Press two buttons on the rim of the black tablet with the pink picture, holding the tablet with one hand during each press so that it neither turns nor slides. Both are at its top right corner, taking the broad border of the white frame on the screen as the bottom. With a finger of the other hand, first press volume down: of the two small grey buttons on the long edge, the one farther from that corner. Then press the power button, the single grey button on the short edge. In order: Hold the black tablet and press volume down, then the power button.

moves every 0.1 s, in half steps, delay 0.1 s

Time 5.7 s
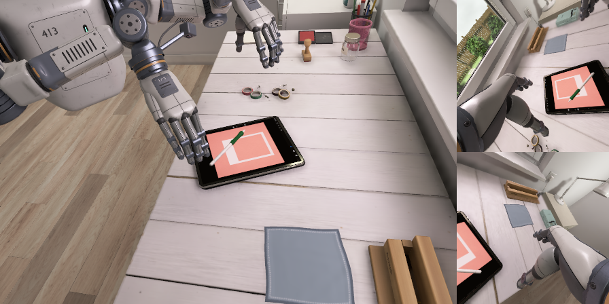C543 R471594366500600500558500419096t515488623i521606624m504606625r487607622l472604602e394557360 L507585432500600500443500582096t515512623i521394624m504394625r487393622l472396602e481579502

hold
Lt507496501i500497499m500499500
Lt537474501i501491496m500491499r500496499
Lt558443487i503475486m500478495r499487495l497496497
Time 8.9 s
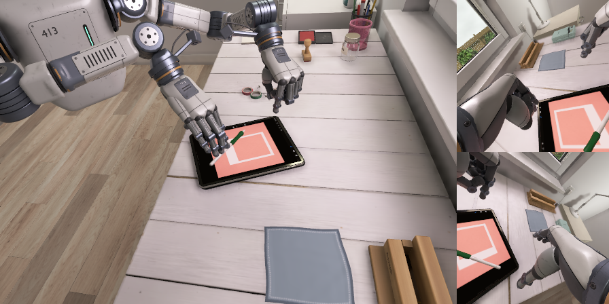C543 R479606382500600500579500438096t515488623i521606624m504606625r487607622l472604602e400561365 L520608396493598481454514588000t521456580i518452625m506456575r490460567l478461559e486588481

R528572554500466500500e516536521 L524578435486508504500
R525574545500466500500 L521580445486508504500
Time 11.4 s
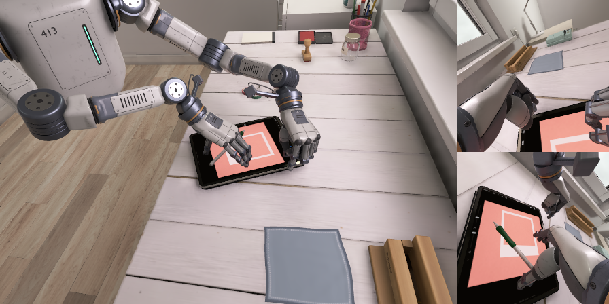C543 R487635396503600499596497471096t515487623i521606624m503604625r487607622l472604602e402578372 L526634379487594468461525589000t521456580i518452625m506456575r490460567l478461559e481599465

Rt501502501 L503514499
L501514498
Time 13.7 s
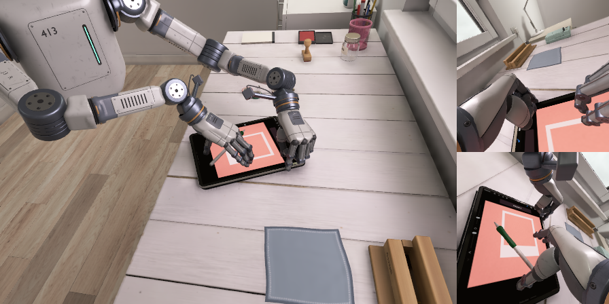C543 R487636396503600499596497472096t515486622i521606624m504610624r487607622l472604602e402578372 L525638384487593467461526588000t521456580i516446626m506456575r490460567l478461559e479601471

Rt503509503m499485503 L506506494i501505499
Rt503510503m499484503 L510506476i501509497
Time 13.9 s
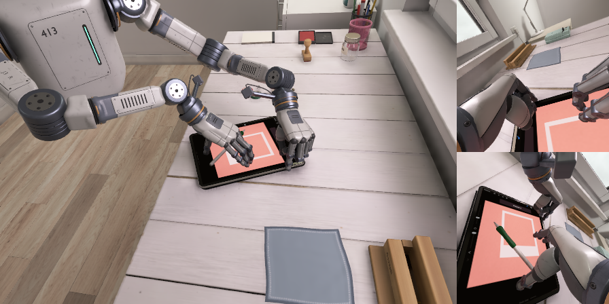C543 R487636396503600499596497472096t515486622i521606624m504610625r487607622l472604602e402578372 L525638384487593467461526588000t521456580i516445627m506456575r490460567l478461559e479601470

L508504475i502510497
Rt503510503m499483503 L504502486i501505498
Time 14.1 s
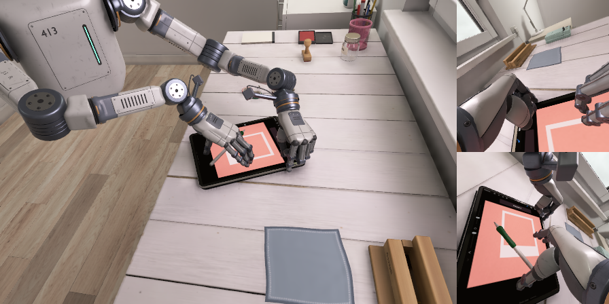C543 R487636396503600499596497472096t515486622i521606624m504610625r487607622l472604602e402578372 L526638381487594467461525589000t521456580i517452625m506456575r490460567l478461559e480601467

Rt503511503m499482503 Li500500501
hold
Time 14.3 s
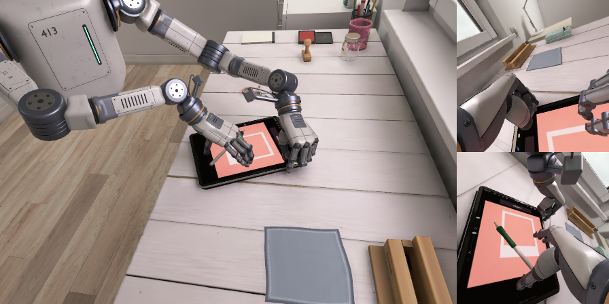C543 R487636396503600499596497472096t515486622i521606624m504610625r487607622l472604602e402578372 L526638380487594468461525589000t521456580i518454624m506456575r490460567l478461559e480601466

Rt504512503m500481502
Rm500480503 L503502499
Rt504513504 L510502499i500499500
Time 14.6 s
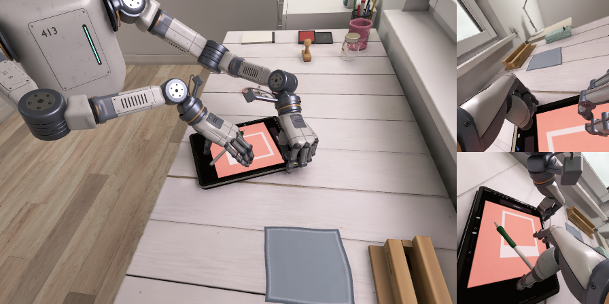C543 R487636396503600499596497472096t515486622i521606624m504609624r487607622l472604602e402578372 L526638380487594468461525589000t521456580i517453624m506456575r490460567l478461559e480601466

Rt504514504m500481503 L531502499
Rt503512503 L551500505
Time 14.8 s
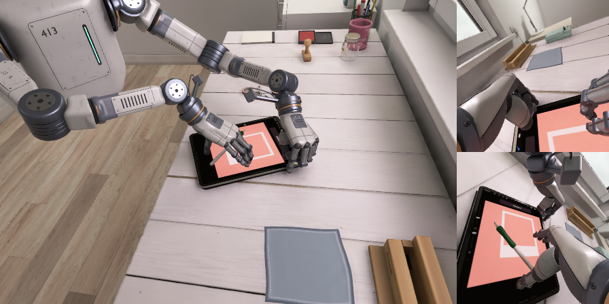C543 R487635396503600499596497472096t515487623i521606624m504606625r487607622l472604602e402578372 L527638380487594468461525589000t521456580i518454624m506456575r490460567l478461559e481600464

L565500515
L565500527
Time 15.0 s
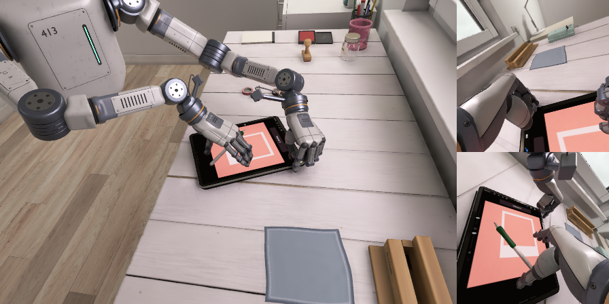C543 R487635396503600499596496472096t516488623i521606624m504604625r487607622l472604602e402578372 L534638381487594468461525589000t521456580i518454624m506456575r490460567l478461559e483596460

Rm500486502 L546502541i499498501
R492526498t502510502 L523504551
